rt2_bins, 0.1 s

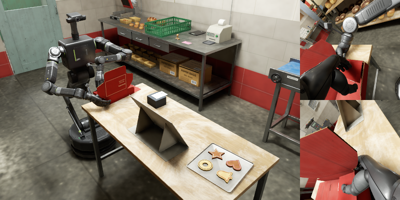R 566 -49 887, -13 96 -26, 92 1 -40, 58, tips 17 10 124, 21 83 125, 4 83 125, -13 85 122, -27 86 109. L 433 -34 933, -5 10 -99, -74 67 11, 54, tips 15 -12 124, 21 -81 126, 4 -81 125, -12 -82 122, -28 -84 110. Base. Camera 2184 -841 1879, -69 52 -50, 62 78 -4

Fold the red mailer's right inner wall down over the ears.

0 128 128 128 128 128 128 87 128 128 128 128 128 128 128 128 128 128 128 128 128 128 128 128 128 128 128 128 128 110 128 128 128 128 128 128 128 128 128 128 128 128 128 128 128 128 128 128
